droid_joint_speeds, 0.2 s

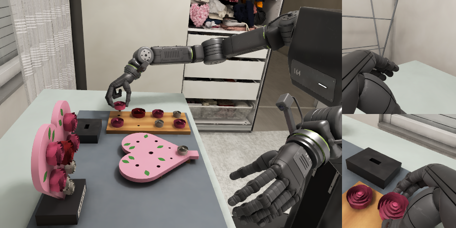R joints 54 40 -51 63 85 -49 8, 660 -242 74, -5 49 -87, 99 10 0, 34, tips 13 16 104, 20 64 105, 5 63 105, -8 34 51, -18 33 46. L joints -4 30 12 139 -3 -74 86, 484 359 211, 78 -15 -61, -38 -88 -27, 81, tips 13 10 103, 18 -89 104, 3 -90 105, -11 -90 102, -24 -88 86. Torso joints 666. Base. Camera 653 646 480, -18 -88 -44, -98 16 8

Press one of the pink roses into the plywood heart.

[-0.04, 0.05, -0.19, 0.65, -0.30, 0.17, 0.82, 0.76, 0.000, 0.000, 0.000, 0.000, 0.000, 0.000, 0.000, 0.000, 0.000, 0.000, 0.000, -0.008, -0.001, 0.002, -0.009, 0.01, 0.00, 0.00, 0.00, 0.00, 0.00, 0.00, 0.00, 0.000, 0.000, 0.000, 0.000, 0.000, 0.000, 0.000, 0.000, 0.000, 0.000, 0.000, 0.000, 0.000, 0.000, 0.000, -0.001, 0.000, 0.000, 0.00]
